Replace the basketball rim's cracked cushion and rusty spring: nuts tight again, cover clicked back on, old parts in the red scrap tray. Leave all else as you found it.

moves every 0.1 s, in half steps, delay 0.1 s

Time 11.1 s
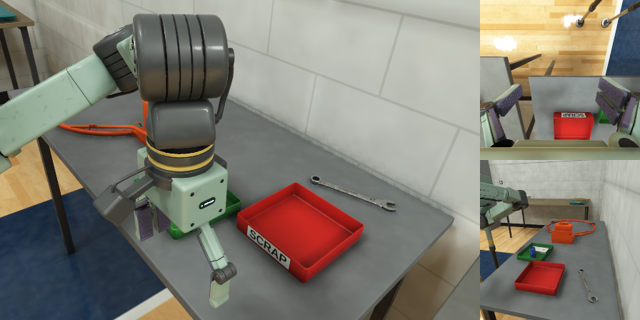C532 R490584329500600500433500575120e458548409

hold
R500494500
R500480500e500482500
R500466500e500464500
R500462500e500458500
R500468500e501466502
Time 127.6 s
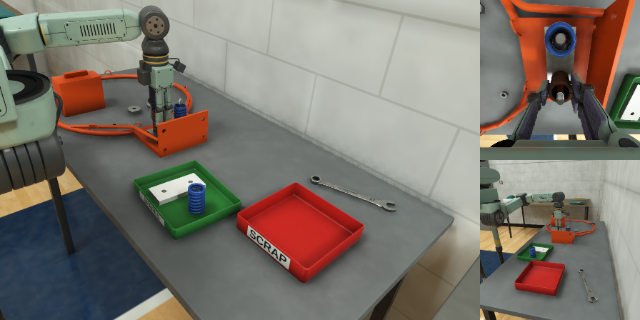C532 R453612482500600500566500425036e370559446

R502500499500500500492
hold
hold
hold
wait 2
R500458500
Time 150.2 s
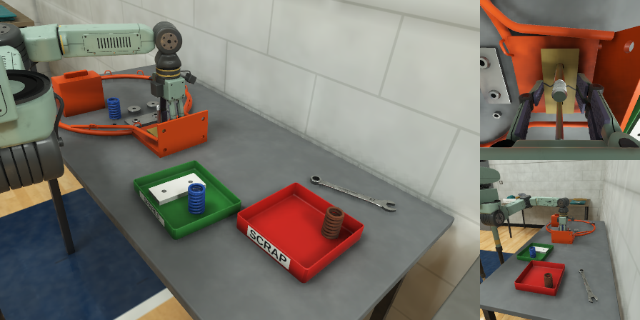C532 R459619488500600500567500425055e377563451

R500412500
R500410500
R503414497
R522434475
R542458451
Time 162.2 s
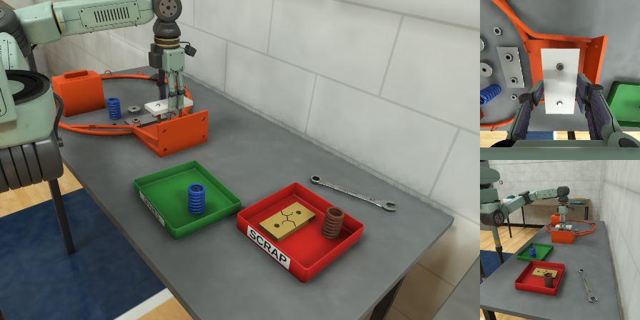C532 R459605488500600500567500426055e378555450

R499580498
R501568497
R502554499
R500530500
R500510500500500500515
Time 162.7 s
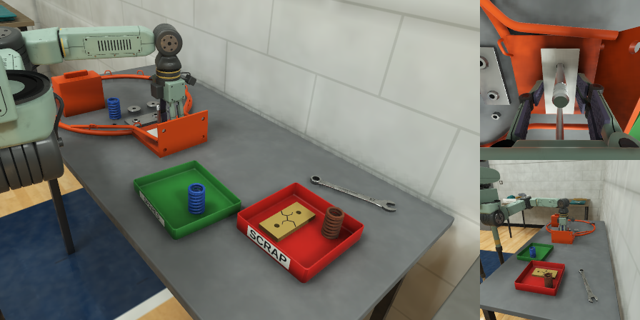C532 R459624488500600500567500426055e377565451

hold
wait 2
R500500500
hold
hold
R500470500
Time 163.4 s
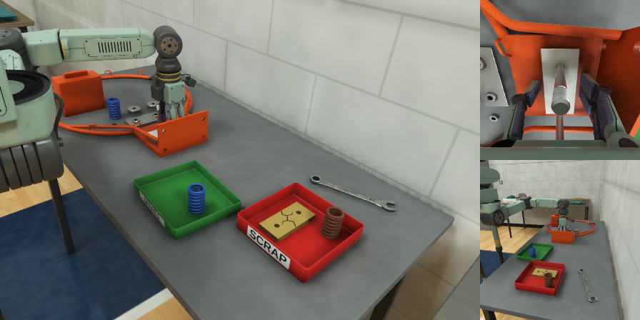C532 R459624488500600500567500426070e377566451

R500436500
R500418500
R500416500
R500414500
R497416503
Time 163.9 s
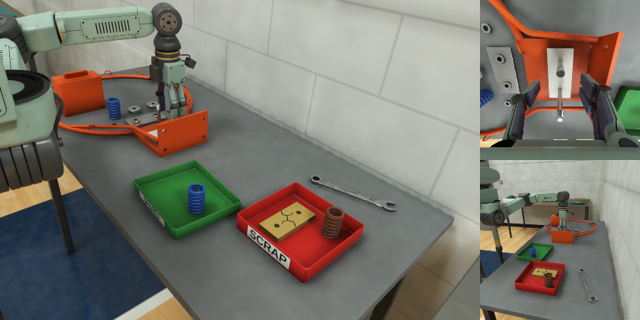C532 R459608488500600500567500426070e378558450

R479440522
R461468545
R449502559
R446532562
R449556559
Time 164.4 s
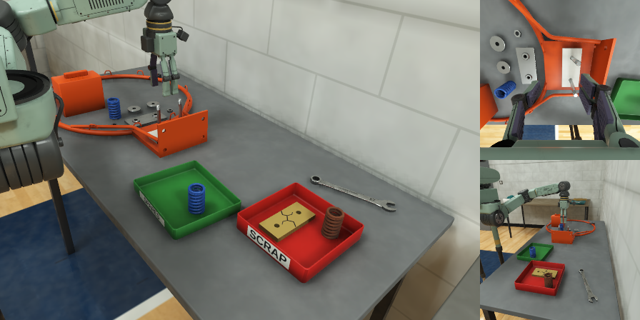C532 R452595496500600500567500426070e377552449

R451566554
R455570548
R461570545
R467562538
R475546528
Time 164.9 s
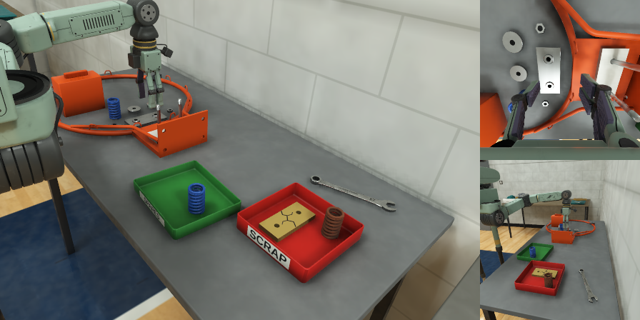C532 R439613511500600499567499426070e374562449

R485526515
hold
hold
hold
R503522501502502499500
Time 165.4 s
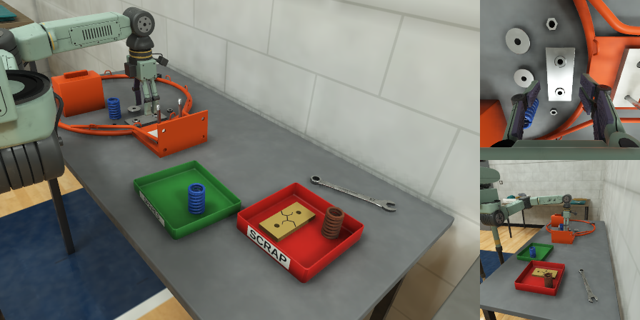C532 R435619515500600500567500426070e373565449

R503542501e496528502
R502542499
R500532500
R500518500
R500508500
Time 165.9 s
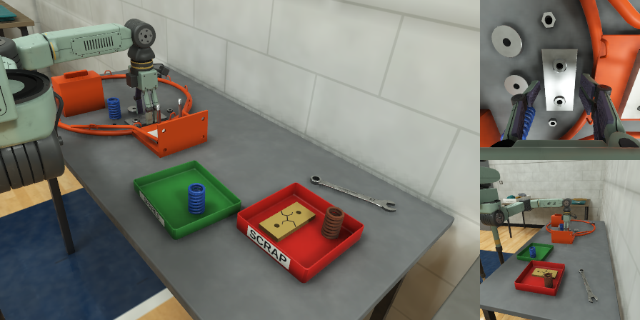C532 R436627515500600500566500425070e373570450

hold
hold
R500498500500500500476
hold
R500500500
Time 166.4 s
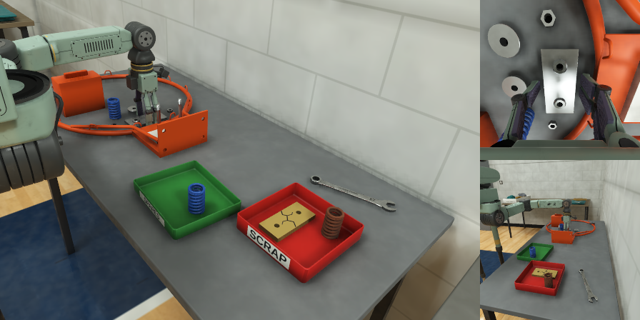C532 R436628515500600500566500425069e373571450

hold
hold
hold
hold
hold
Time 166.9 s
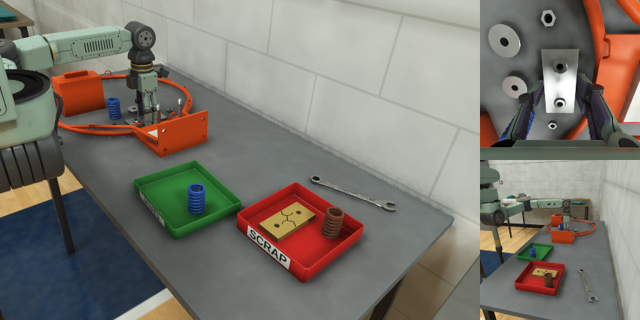C532 R436628515500600501566500425056e373571450

hold
hold
R500470500
R500438500
R500414500
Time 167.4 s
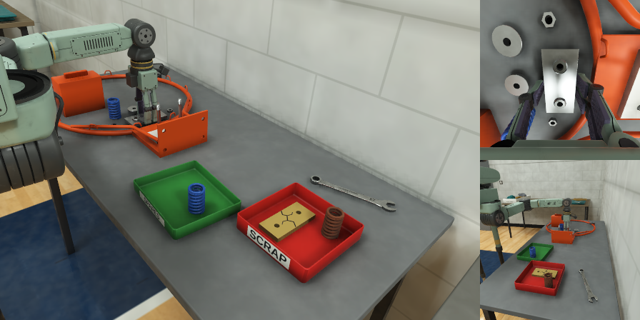C532 R436624515500600500566500425055e373570450

R503410497
R518410481
R537414460
R553430440
R561446430
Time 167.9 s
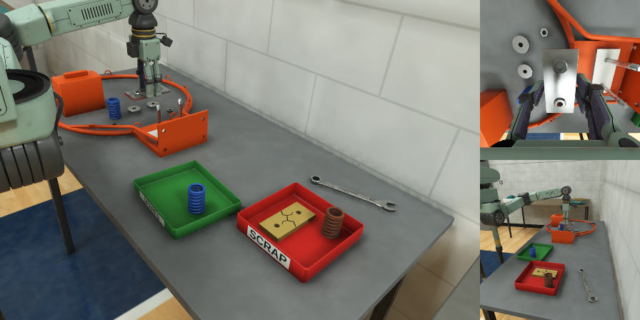C532 R441601509500600501566500425055e375558449

R566458426
R569466422
R554492438
R538516457
R521520478
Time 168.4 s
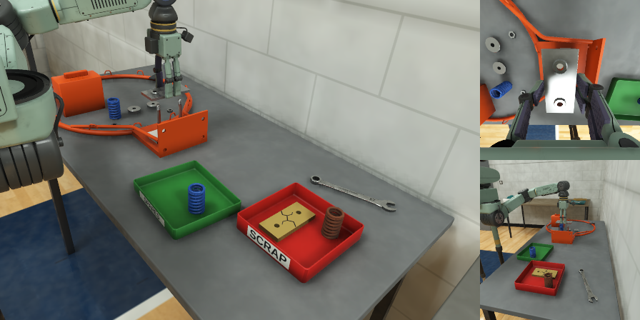C532 R458594490500600501566501425055e379551449

R506510493
R499504498
hold
hold
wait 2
R500500500
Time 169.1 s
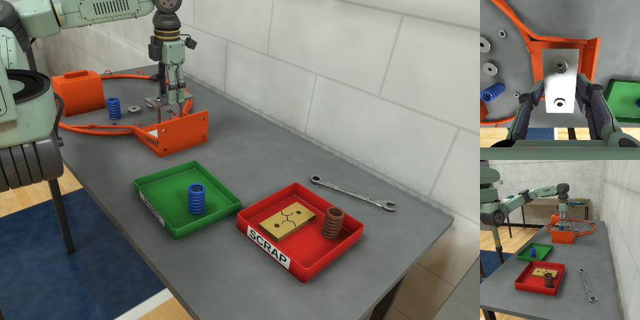C532 R459597488500600500566500425055e379552450

R500502500
R500504500498500501500
R498506501
R500506500
R500504500
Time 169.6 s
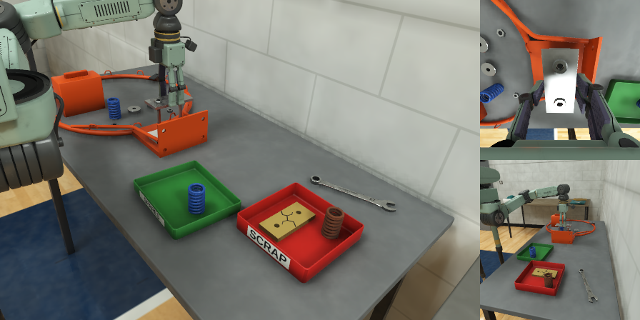C532 R459599488500600499566500425055e379553450

hold
hold
hold
R499528498
R499558498e491534504
R500574500e492544506
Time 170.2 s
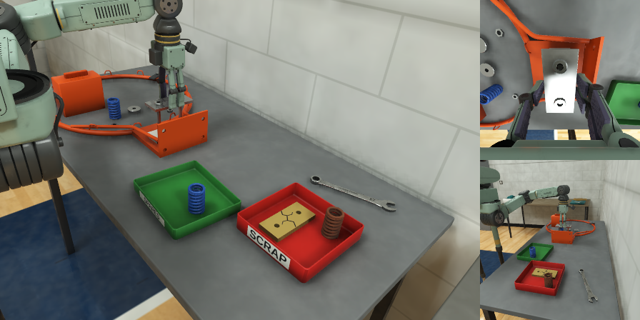C532 R459602488500600500566500425055e379554450

R500568500
R500556500
R500542500
R500524500
R500510500502500499514
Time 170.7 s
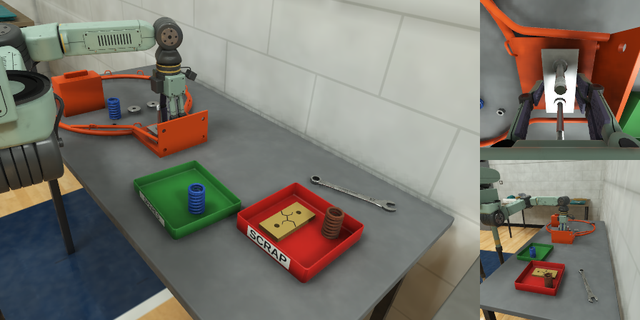C532 R459620488500600499566500425055e377564451

hold
hold
hold
hold
hold
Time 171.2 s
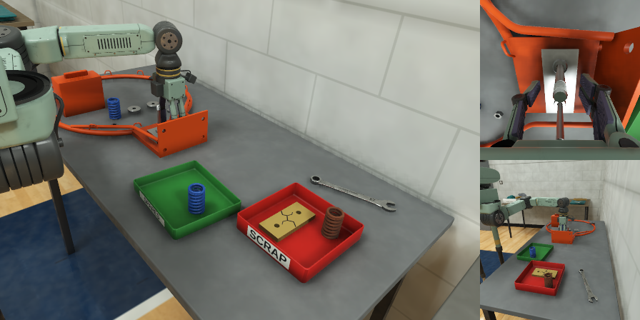C532 R459621488500600500566500425070e377565451

R500472500
R500444500
R500428500
R499424498
R500422500
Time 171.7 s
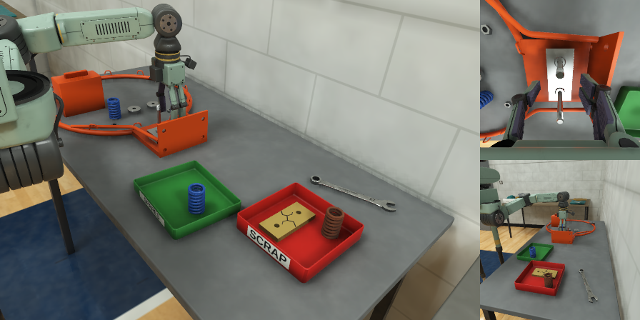C532 R459609488500600500566500425070e377559451

R495428504498500501484
R472446516
R448466531
R429492542
R420516548
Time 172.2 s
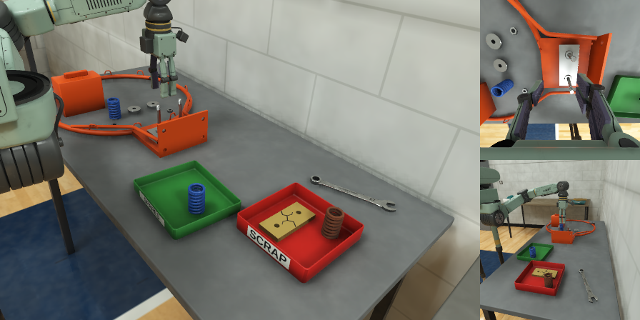C532 R452594493500600500566500425054e377552448

R417530551
R419530550
R420530548
R419534548
R419534548
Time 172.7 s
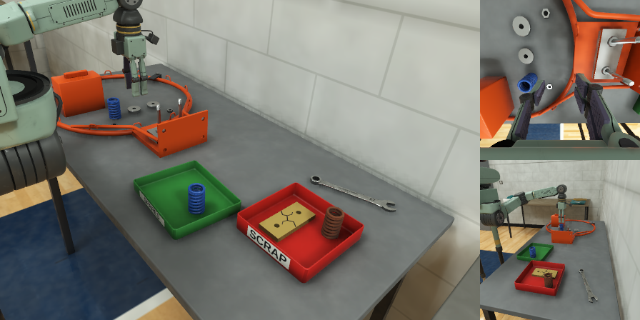C532 R429601506500600499566499425054e368557444

R421534545
R432528540
R450520530
R474512516
R493504505
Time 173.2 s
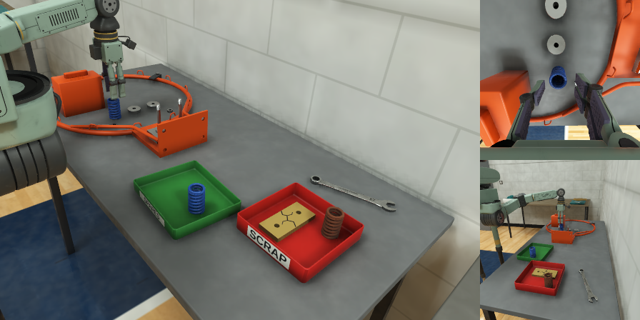C532 R411609517500600499566499425054e364562442

hold
hold
R500526500502498499500
R499552498
R499554498
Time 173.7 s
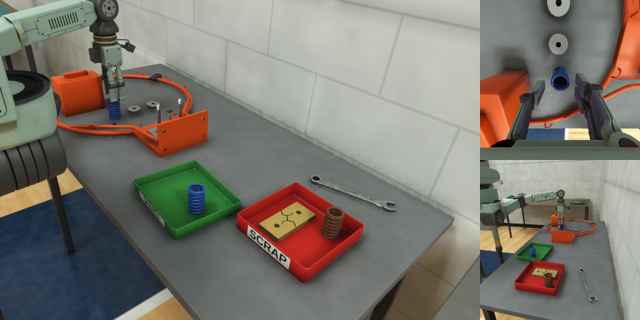C532 R411613517500600500567500426054e363563441

R502538499
R500522500
R500510500
hold
hold
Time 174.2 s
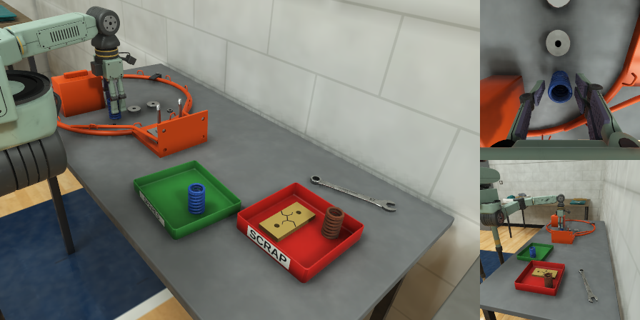C532 R411621517500600500567500426054e362568441

R500500500500500500477
hold
hold
hold
hold
hold
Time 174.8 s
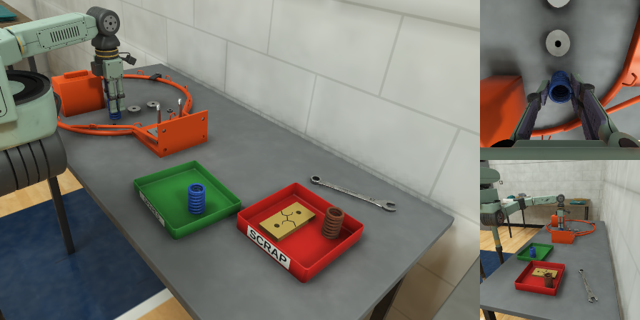C532 R411621517500600500567500426036e362568441

hold
R500500500500500500492
hold
hold
hold
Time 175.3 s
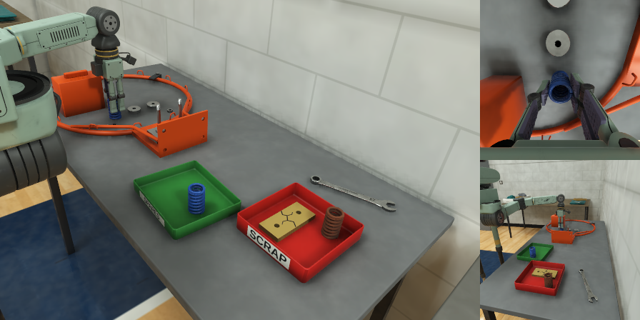C532 R411621517500600500567500426036e362568441

hold
R500468500
R500436500
R499418498
R506414498e512464503
R530422489e519452503
